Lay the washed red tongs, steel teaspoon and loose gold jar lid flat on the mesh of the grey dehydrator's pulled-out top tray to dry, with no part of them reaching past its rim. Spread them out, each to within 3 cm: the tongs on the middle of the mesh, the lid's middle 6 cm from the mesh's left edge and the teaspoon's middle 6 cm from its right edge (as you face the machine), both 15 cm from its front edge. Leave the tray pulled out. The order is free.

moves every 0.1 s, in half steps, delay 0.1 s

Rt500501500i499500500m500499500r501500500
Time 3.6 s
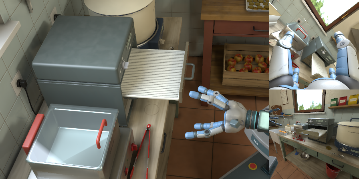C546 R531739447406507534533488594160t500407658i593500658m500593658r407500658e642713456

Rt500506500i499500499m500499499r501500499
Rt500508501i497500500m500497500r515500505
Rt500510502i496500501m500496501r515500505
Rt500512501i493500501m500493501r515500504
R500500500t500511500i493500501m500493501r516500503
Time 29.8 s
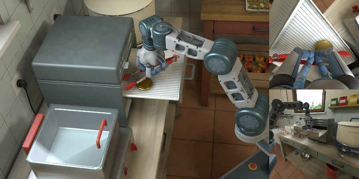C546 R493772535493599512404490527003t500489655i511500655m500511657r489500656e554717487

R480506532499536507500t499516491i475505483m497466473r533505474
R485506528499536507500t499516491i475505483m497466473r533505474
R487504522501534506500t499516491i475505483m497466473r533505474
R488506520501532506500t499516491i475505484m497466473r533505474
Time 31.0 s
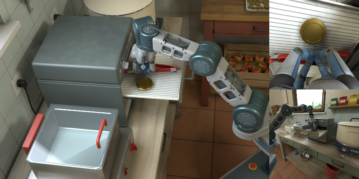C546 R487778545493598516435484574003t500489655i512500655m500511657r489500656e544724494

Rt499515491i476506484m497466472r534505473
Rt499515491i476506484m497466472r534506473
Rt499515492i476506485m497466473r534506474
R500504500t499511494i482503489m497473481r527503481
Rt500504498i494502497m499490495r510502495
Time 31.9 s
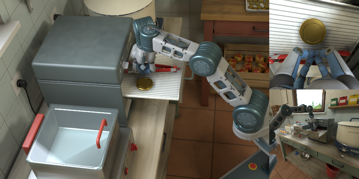C546 R487778545494598516435484575009t500486655i514500655m500514657r485500657e544724494

Rt500488502i512500502m500512500r489500500
Rt500493502i508500502m500508501r492500501
Rt500498501i503500501m500502501r498500501
Ri499500501
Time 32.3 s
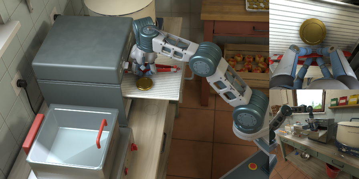C546 R487778545494599516435484575030t500476657i525500657m500525657r475500657e544724494

hold
Ri499500500
hold
R502496499
R507480496505500502500
R515462499513498504500
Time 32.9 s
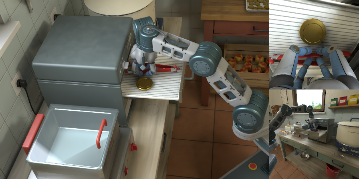C546 R487778545494598516435483574029t500476657i523500657m500524658r476500657e544724494

R523454511521498507500
R527456527526498507500
R529466548529498504500
R531476565526498503500
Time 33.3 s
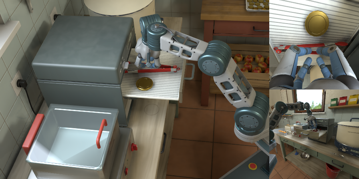C546 R493768550488593534435467568029t500476657i523500657m500524658r476500657e552718487

R529488584521500505500
R529500597515502508500
R527512603509500509500
R527522603504500509500
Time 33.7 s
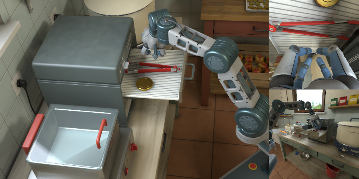C546 R499767570484588545437456564029t500476657i523500657m500524658r476500657e557718492

R529530602499500512500e518516554
R532536600496500513500
R537544596493498517500
R538550593492498520500
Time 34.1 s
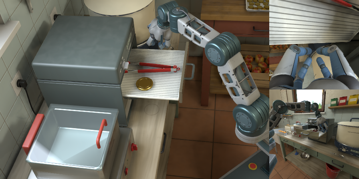C546 R504773589478587544440453565029t500476657i523500657m500524658r476500657e560720501

R541558587488498524500
R543564581484496526500
R546570578483496529500
R548574572482496531500
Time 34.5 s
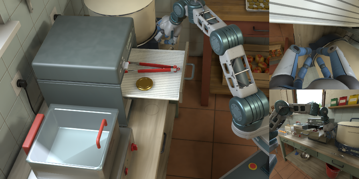C546 R513788609461586534448449569029t500476657i523500657m500524658r476500657e568726523

R549576567482496531500
R550576564481496530500
R547574557483496529500
R544570552486496525500
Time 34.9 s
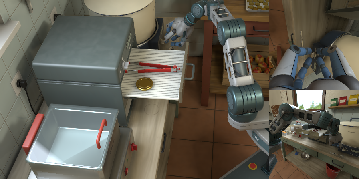C546 R522801621445580523456449574029t500476657i523500657m500524658r476500657e575732539

R540564545488498521500
R536556540490498521500
R530546532491498518500
R525536523493500513500
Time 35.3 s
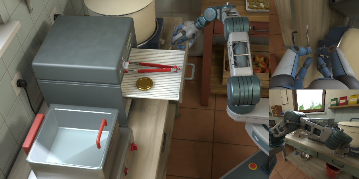C546 R530815631432572515464449578029t500476657i523500657m500524658r476500657e587745560

R513520512497500508500
R504508503
hold
hold
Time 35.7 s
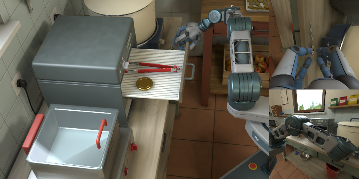C546 R532818632429569514465449579029t500476657i523500657m500524658r476500657e589748564

R491508504t500505500i496500500m500495500r504500500
R479516508500498500500t500509500
R471522508t500504500i496500500m500495500r504500500
R471522508t500504500i495500500m500495500r504500500
R470522506500500500500t500503500m500495500r504500500
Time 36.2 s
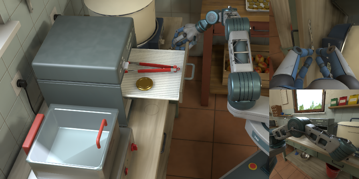C546 R527821634429569513465449578017t500482657i520500657m500519658r480500657e587751566

R472522507i496500500r504500500
R479520506t500502499i496500498m500495498r504500498
R486516503t500506497i489500495m500489494r511500495
R493510499t500502500i497500499m500496499r503500499
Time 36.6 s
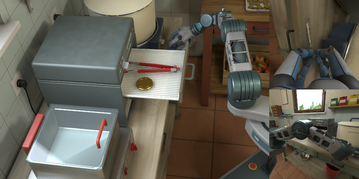C546 R522826635429569513465449578009t500486657i515500657m500514657r485500656e584755568

Rt500504498i494500497m500493497r506500497e498508496
Rt500499500i499500500m500499500r500500501
Rt500497502i502500502m500503502r498500502
Rt500497502
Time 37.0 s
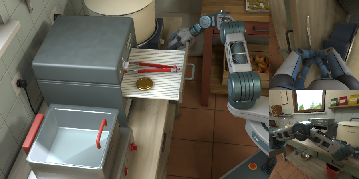C546 R521827635429569513465449578004t500488656i512500656m500511656r487500656e584756568

Rm500503501
Rt500498501
R498502496t500497501
R496502484r498500501
R491502469
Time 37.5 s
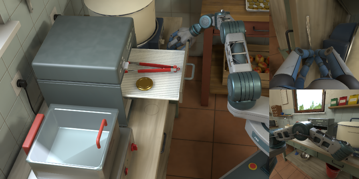C546 R521826635429569513465449578008t500487657i514500658m500514657r487500657e584755567

R487502453t500497502
R486502445t500497502
R486502442r497500501
R486502440t500496502
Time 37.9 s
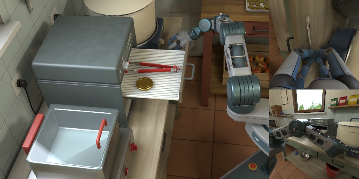C546 R519826625429569514465448578009t500487657i514500658m500515657r486500657e581751558

R486502440
R487502444r498500501
R489504452
R489504461t500496501
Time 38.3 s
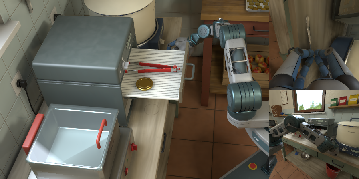C546 R516826613429569514465448578009t500486658i514500658m500515657r485500657e579746548

R491504469
R494500479498500496500
R496492488496498493500t500495502
R498488496496498488500
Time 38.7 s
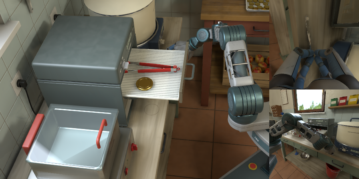C546 R515826607430570513464450579011t500485658i514500658m500515657r485500658e578744545

R499486503498498483500t500499500r501500500
R496488502497498477500t500503499
R495492503496498470500
R495496503496498466500t500503499
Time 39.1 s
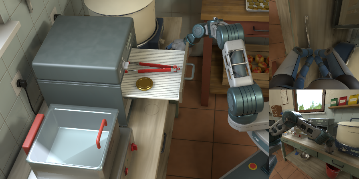C546 R515824607440580510456457579012t500483658i514500658m500515657r485500658e573740543

R495496503495498464500
R495496503495498462500
R495500503495498462500
R495502503495496464500
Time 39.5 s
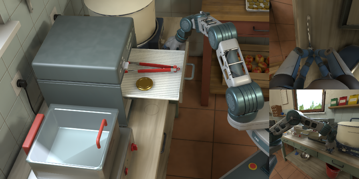C546 R514823608463593506445473579010t500485657i514500658m500515657r485500658e565740544

R496500502496496466500
R496500502495498469500
R496502500495498471500
R496504502496498475500
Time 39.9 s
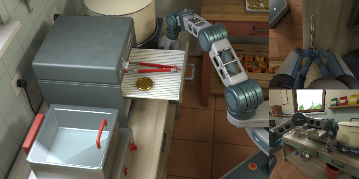C546 R514824608486599502439490579010t500485657i514500658m500515657r485500658e556744546

R496504502499498480500
R497502499499498485500e471524501
R497500499
hold
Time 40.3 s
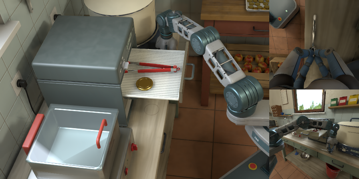C546 R514824608499600500437499578010t500485657i514500658m500515657r485500658e551748547

hold
hold
R504500498500506500500t500491500i509500500m500509500r491500500
R506500495500512500500t500481500i519500500m500519500r481500500
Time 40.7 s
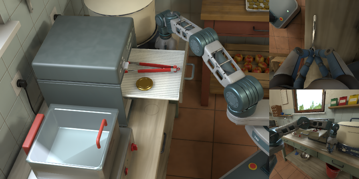C546 R514824608500600500439500579013t500484657i516500658m500516657r484500658e551748546

R508500494500512500500i518500500
R506502495500508500500t500489500
R504502498500504500500
R502504499
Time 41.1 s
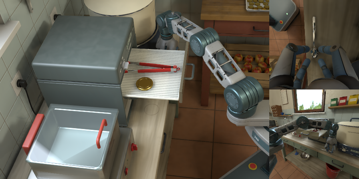C546 R515825607500600500444500583047t500467658i533500658m500533658r467500658e551747545

R500508500
R500514500
R500518500
R502518499
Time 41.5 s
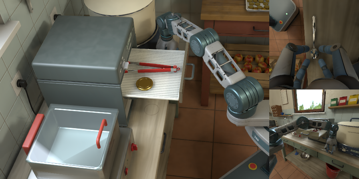C546 R515828607500600500444500583048t500466658i534500658m500533658r467500658e551748546

R500510500
hold
Rr499500500
R500502500
Rt500505500i495500500m500495500r505500500
hold
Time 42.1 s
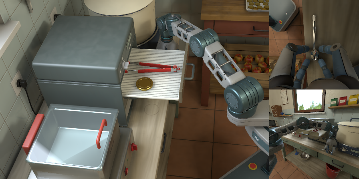C546 R515829607500600500444500583048t500466657i533500658m500533658r467500658e551749546

Rt500505500i494500500m500495500r505500500
Rt500505500i494500500m500495500r506500500
Rt500505500i494500500m500495500r505500500
Rt500505500i494500500m500495500r505500500
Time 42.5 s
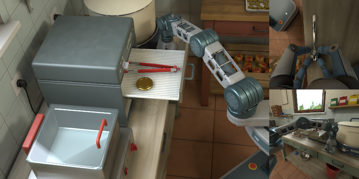C546 R515829607500600500444500583035t500473658i527500658m500527658r473500658e551749546

Rt500505500i494500500m500495500r506500500
Rt500500499i499500500m500499500r503500500
Rt500509495i485500493m500486493r514500493
Rt500518490i472500484m500472484r526500485
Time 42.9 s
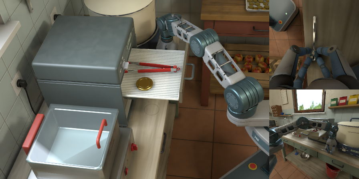C546 R515828607500600500444500583031t500475658i525500659m500525658r476500658e551749546

Rt500524487i463500476m500464477r535500477
Rt500516491i474500482m500475483r525500483
Ri478500485m500479486
hold
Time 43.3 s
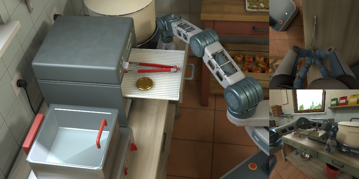C546 R515829607500600500444500583008t500485653i512500652m500512652r486500653e551749546

hold
R503488505500508500500
R504476512499514503500
R506470517500520504500
R509470518501522506500
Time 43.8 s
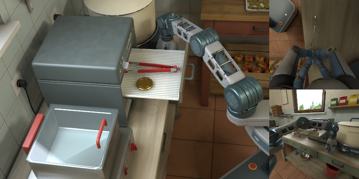C546 R516826608499600500450499586008t500485653i512500652m500512652r486500653e553748547

R507474514501520506500
R507478510500518504500
R505486506
R501496502500504500500
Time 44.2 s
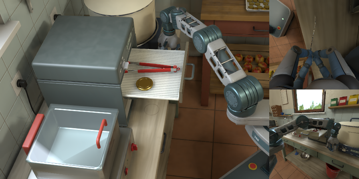C546 R517820611495600501463497593008t500485653i512500652m500512652r486500653e555745548

hold
R499500498
R500496500
R503486501501508502500
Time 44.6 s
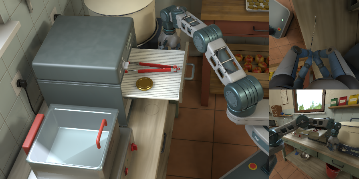C546 R517820611495600501463497593008t500485653i512500652m500512652r486500653e555745548

R504474503502518504500t500515491i479499486m499480487r525499483
R503460501502526504500
R501452497503532505500
R501444493503534505500
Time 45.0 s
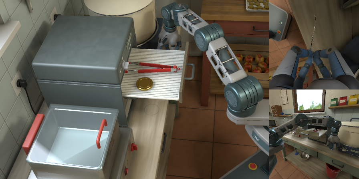C546 R517814612493600503478495597008t500485653i512500652m500512652r486500653e557741546

R502438486503534505500
R498436483504536503500
R497438481504536503500
R497440481504536503500
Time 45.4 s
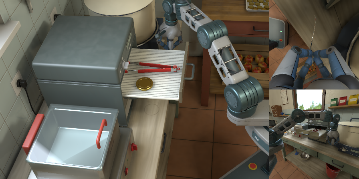C546 R517801609492599508504492600008t500485653i512500652m500512652r486500653e558734540

R499440480502536504500i479499487m499480488r525499483
R496440475502534504500i479499487m499480488r525499483e500482469
R495440471502534504500i479499487m499480488r525499483
R493442463502536504500i479499486m499480487r525499482
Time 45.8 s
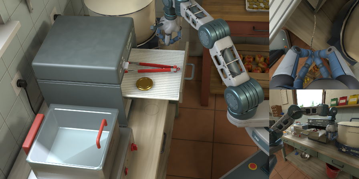C546 R517788604491599512530491595008t500485653i512500652m500512652r486500653e558729533

R492444457500536504500i479499486m499480487r525499482
R488452445497536504500i479499486m499480487r525499482
R485460434496536504500t500516490i479499486m498480487r525499482
R479472423495534503500i479499486m498480487r525499482
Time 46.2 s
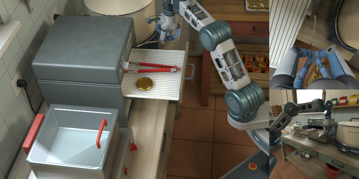C546 R515777594492599514555493583008t500485653i512500652m500512652r486500653e558724523

R479484419491532500500i479499486m498480487r525499482
R478498421488530499500i479499486m498480487r525499482
R477508429487528497500i479499486m498480487r525499482
R480512438489524496500i479498486m498480487r525499482
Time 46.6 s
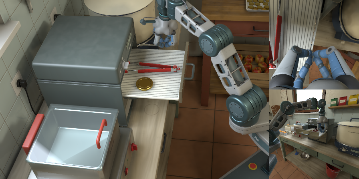C546 R511774579493599510572497570008t500485653i512500652m500512652r486500653e556722515

R482516451491520496500i479498486m498480487r525498482
R486518462490516494500i479498487m498480487r525498482
R491518473491514496500i480498487m498480487r525498482
R494516483494510496500i480498487m498480487r525498482
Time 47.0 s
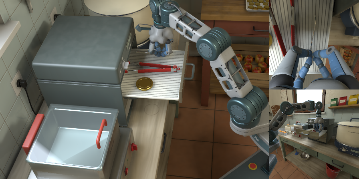C546 R507777567498600504582500558008t500485653i512500653m500512652r486500653e553722511

R494514487496506496500i480498487m498480487r525498482
R497508495496504497500i480498487m498480487r525498482
Ri480498487m498480487r525498482
Ri480498487m498480487r525498482
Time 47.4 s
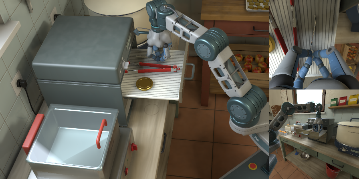C546 R506780565500600500585500553008t500485653i512500653m500512652r486500653e552723511

Ri480498487m498480487r525498482
Rt500512493i484498491m498485491r520499487
R500500500t500504498i495499497m499495497r507499496
Rt500499500i501500500m500501500r499500500
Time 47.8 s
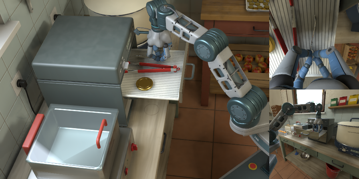C546 R506780565500600500585500553009t500485653i513500653m500513652r486500653e551723511

Rt500497500i503500500m500503500r497500500
Rt500495500i504500500m500504500r495500500
Rt500488502i512500502m500511502r488500502
Rt500486504i515500504m500514504r485500504
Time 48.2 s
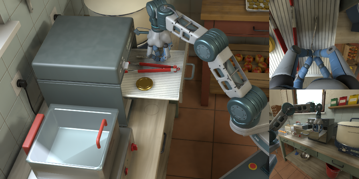C546 R506780565500600500585500553017t500481653i517500653m500517653r482500653e551723511

Rt500491503i511500503r489500503
Ri506500502m500507503r494500502
Rt500500501r498500501
hold
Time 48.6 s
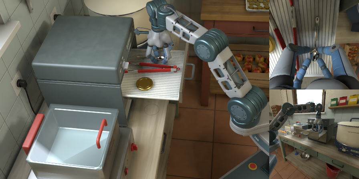C546 R506780565500600500585500553040t500470657i529500657m500529657r470500657e551723511

Ri501500501
hold
hold
R500498500
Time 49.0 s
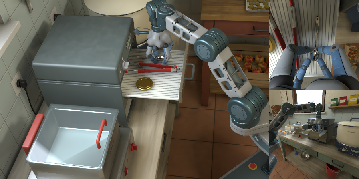C546 R506780565500600500585500553041t500470657i530500657m500530657r469500657e551723511

R500492500
R500484500
R500480500
R500480500
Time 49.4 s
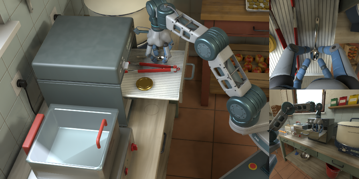C546 R506778565500600500585500553041t500470657i530500658m500530657r469500657e553720512

hold
hold
R500500500
hold
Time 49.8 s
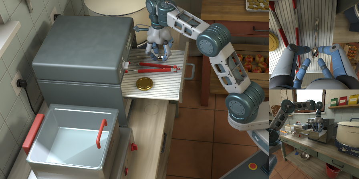C546 R506776565500600500585500553041t500470657i530500658m500530657r469500657e554719512

Rt500506500i494500500m500495500r505500500
R498498501t500512500i488500500m500489500r511500500
R496498502t500512500i488500500m500489500r511500500
R499500503t500505500i492500500m500489500r511500500
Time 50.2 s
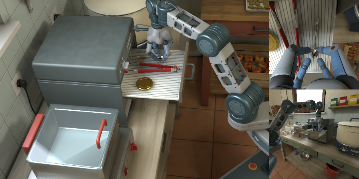C546 R505775565500600500585500553027t500478658i523500658m500524657r476500657e554719513

Rt500505500i494500500m500495500r504500500
R500502500t500503500m500496500r504500500
R500504500t500505498i493500497m500495498r505500498
R500506500t500501500i499500500m500499500r502500500
